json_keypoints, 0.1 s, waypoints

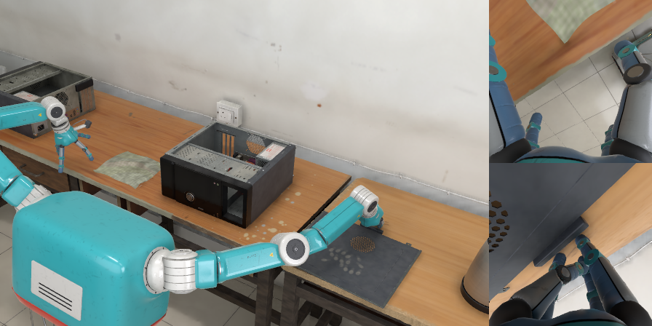R 737 -581 21, 62 -5 -78, 78 -4 63, 0, tips 0 21 112, 18 0 131, 0 24 130, -18 0 130. L 400 451 93, 24 -8 -97, 17 -98 12, 124, tips 0 69 123, 96 0 108, 0 -69 123, -90 0 114. Camera -761 -968 1137, 73 44 -52, 53 -85 3
{"right": {"points": [661.8, -575.4, 114.4, 728.9, -580.4, 14.5, 744.5, -581.3, 27.0], "thumb": [0.0, 20.5, 112.1], "index": [17.7, 0.0, 130.8], "middle": [0.0, 23.7, 130.0], "ring": [-17.7, 0.0, 130.4]}, "left": {"points": [370.5, 460.6, 209.0, 412.0, 380.9, 101.6, 387.3, 522.0, 84.3], "thumb": [0.0, 69.2, 123.1], "index": [96.2, 0.0, 108.4], "middle": [0.0, -68.6, 122.9], "ring": [-90.0, 0.0, 113.8]}}

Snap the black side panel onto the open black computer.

{"right": {"points": [661.7, -575.3, 106.7, 728.6, -579.7, 6.8, 744.2, -580.4, 19.2], "thumb": [0.0, 22.7, 110.6], "index": [19.4, 0.0, 130.8], "middle": [0.0, 19.2, 130.0], "ring": [-18.0, 0.0, 130.7]}, "left": {"points": [371.4, 460.4, 208.7, 412.7, 381.1, 101.2, 387.7, 521.2, 83.8], "thumb": [0.0, 68.6, 122.6], "index": [96.3, 0.0, 108.3], "middle": [0.0, -67.1, 123.0], "ring": [-94.1, 0.0, 110.1]}}
